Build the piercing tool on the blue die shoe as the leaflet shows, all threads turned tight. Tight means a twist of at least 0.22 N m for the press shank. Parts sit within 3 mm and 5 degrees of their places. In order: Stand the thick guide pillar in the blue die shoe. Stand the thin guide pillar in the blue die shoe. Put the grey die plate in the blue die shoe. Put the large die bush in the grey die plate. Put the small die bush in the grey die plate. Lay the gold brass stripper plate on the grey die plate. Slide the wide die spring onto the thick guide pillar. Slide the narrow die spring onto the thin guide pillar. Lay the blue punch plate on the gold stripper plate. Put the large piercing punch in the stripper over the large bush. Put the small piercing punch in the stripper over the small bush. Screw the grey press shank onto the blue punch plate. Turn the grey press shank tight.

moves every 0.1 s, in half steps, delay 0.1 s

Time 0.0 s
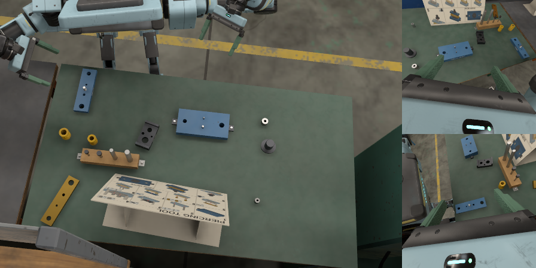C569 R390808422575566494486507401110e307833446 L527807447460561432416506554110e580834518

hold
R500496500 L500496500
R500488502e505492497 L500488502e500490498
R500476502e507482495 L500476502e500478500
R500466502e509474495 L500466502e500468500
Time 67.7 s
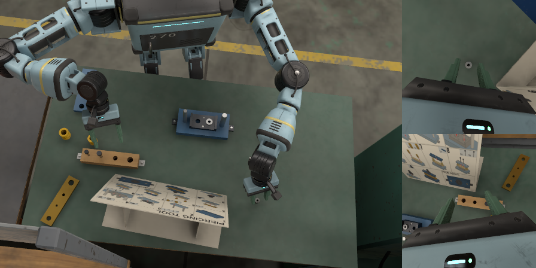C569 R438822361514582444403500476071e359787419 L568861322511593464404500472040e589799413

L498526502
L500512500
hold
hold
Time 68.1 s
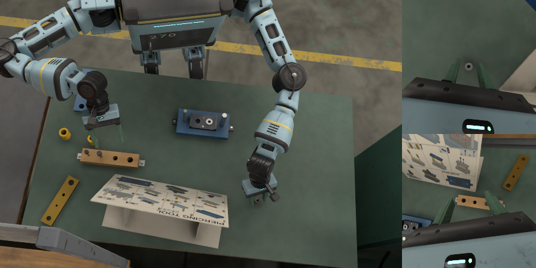C569 R438822361514582444403500476071e359787419 L568865321511593464404500471040e588802413

L500500500
L500500500500500500460
hold
hold
hold
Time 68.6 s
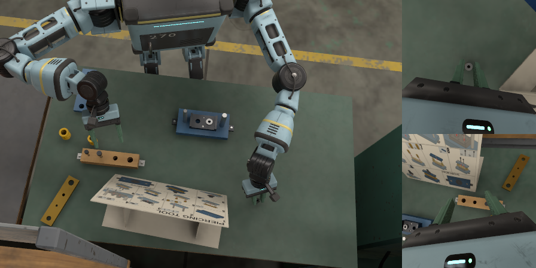C569 R438822361514582444403500476071e359787419 L568865321511593464404500471018e588802413

hold
hold
L495476505500508500500
L488450514500520500500e531470509
L470438536500538500500
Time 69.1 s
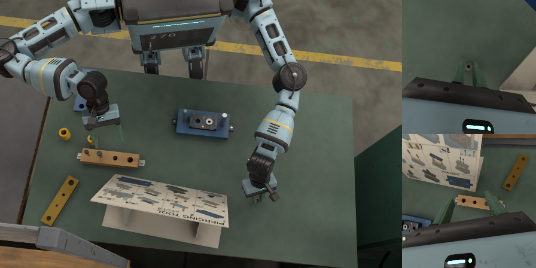C569 R438822361514582444403500476071e359787419 L567862322509593463403500476017e591799414

L451442563500552500500
L438450581502558500500
L431458588502560502500
L428468592502560502500
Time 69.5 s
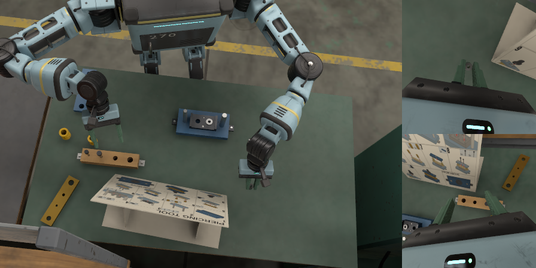C569 R438822361514582444403500476071e359787419 L556850336495592462401501514017e604794422

L428474595502562500500
L428480595502562500500e525488520
L427484597502562500500
L427488599502562500500
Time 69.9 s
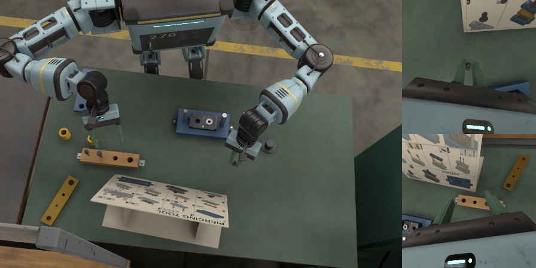C569 R438822361514582444403500476071e359787419 L541844357479593468418501557017e610792427

L427492599502562500500
L427500599502562500500
L429506598502560502500
L431516596502560502500e487508490
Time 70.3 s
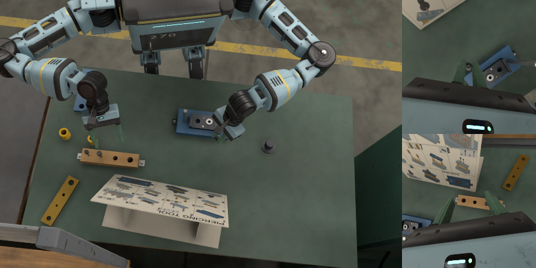C569 R438822361514582444403500476071e359787419 L527843376469593479447501585017e611792427

L436524591502558500500
L452532567500546500500
L470536544500534500500
L486530522500522500500
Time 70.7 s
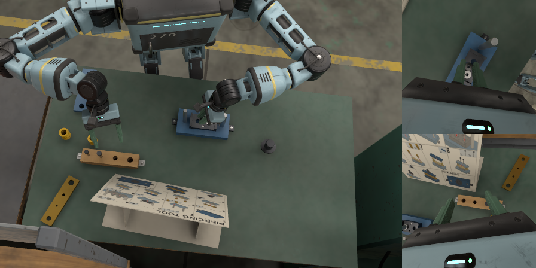C569 R438822361514582444403500476071e359787419 L513849396463593495488501599017e606796424

L494522509502514500500
L498512502
hold
hold
